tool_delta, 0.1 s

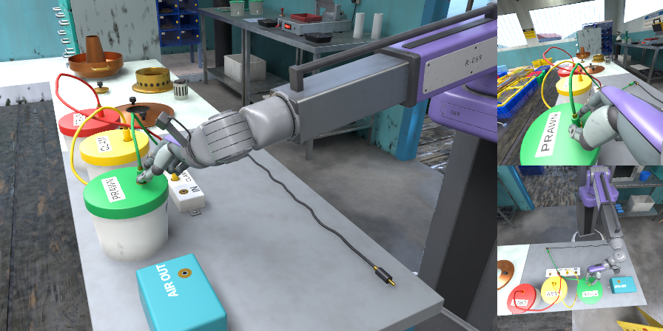R -196 374 662, -72 70 -5, -11 -4 99, 0, tips 19 36 121, 17 69 123, 7 33 71, -8 29 65, -17 31 56. Base. Camera 521, 0 47 88, 100 0 0

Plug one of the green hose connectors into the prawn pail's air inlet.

R489507470500495497513t497489500i499504500m499502511r499501509l500500507 B500500500
